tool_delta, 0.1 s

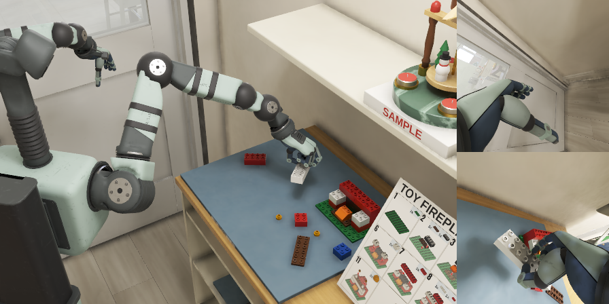R 153 954 1178, 1 100 0, 93 -1 -36, 16, tips 14 18 91, 14 57 92, 5 37 54, -8 34 49. L -418 829 1498, 0 100 0, -28 0 -96, 81, tips 13 10 103, 18 -89 104, 3 -89 105, -11 -90 102. Base. Camera 1063, -3 61 80, 100 5 0

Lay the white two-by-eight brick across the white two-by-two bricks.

R478548480500500466485t500506498i501492497m500500500r500501499 L500500500 B500500500
